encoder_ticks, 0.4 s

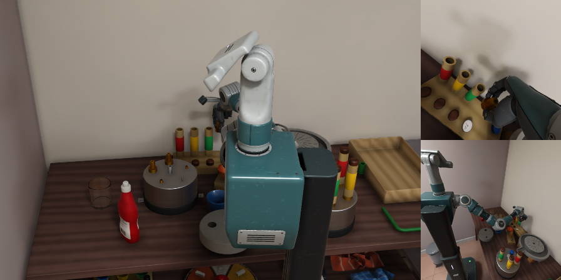R joints -36 47 72 71 38 -64 17, 123 -814 994, 0 0 -100, 24 -97 0, 23, tips 14 26 124, 24 65 125, 6 64 125, -10 43 56, -22 42 51. Torso joints 827. Base. Camera 128 1001 2010, 1 -86 -51, -100 -2 1
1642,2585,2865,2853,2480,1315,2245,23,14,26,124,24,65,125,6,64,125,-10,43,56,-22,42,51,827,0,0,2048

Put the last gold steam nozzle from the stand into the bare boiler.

1598,2567,2919,2926,2627,1281,2042,9,16,39,121,23,58,124,6,59,123,-10,42,56,-21,42,51,827,0,0,2048
